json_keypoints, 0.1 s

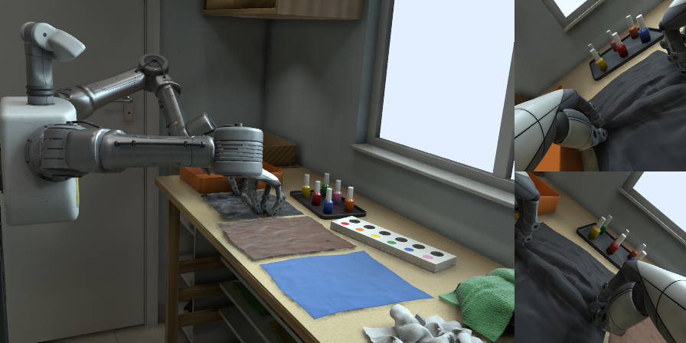R 625 -118 15, 0 0 -100, 100 4 0, 9, tips 18 44 133, 25 52 135, 6 86 134, -12 65 131. L 614 67 16, -1 -1 -100, -100 -4 1, 0, tips 20 -58 132, 24 -73 135, 7 -73 134, -11 -71 132. Base. Camera -11 -1473 517, 40 88 -25, 91 -40 5
{"right": {"points": [625.0, -118.0, 135.3, 610.4, -118.3, 15.3, 639.0, -117.0, 15.2], "thumb": [17.6, 43.9, 132.9], "index": [25.3, 51.8, 134.9], "middle": [6.2, 85.6, 134.3], "ring": [-11.5, 65.2, 131.3]}, "left": {"points": [615.2, 67.9, 135.6, 604.5, 66.3, 15.7, 624.4, 67.2, 15.5], "thumb": [19.9, -57.5, 131.9], "index": [24.4, -72.7, 134.8], "middle": [6.8, -72.8, 134.0], "ring": [-11.2, -70.6, 131.6]}, "base": [0.0, 0.0, 0.000]}

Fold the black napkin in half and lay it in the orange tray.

{"right": {"points": [625.6, -118.0, 135.4, 614.9, -118.1, 15.5, 635.4, -117.2, 15.4], "thumb": [18.3, 53.1, 129.3], "index": [22.9, 44.4, 131.7], "middle": [6.3, 85.5, 134.7], "ring": [-11.5, 66.1, 131.3]}, "left": {"points": [615.9, 67.9, 131.6, 604.5, 66.5, 11.8, 624.4, 67.4, 11.5], "thumb": [19.8, -63.2, 129.7], "index": [23.6, -67.4, 133.7], "middle": [6.8, -72.3, 133.8], "ring": [-11.2, -70.5, 131.6]}}
